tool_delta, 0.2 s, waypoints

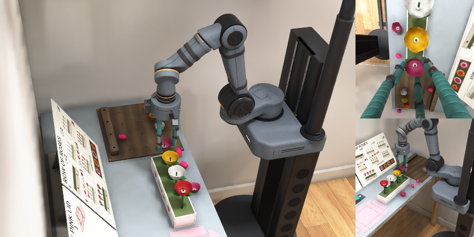R 6 1180 1311, 0 100 1, -45 1 -89, 52. Base. Camera 1332, 3 63 77, 100 -5 0

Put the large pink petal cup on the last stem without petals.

R500500500500500500510 B500500500
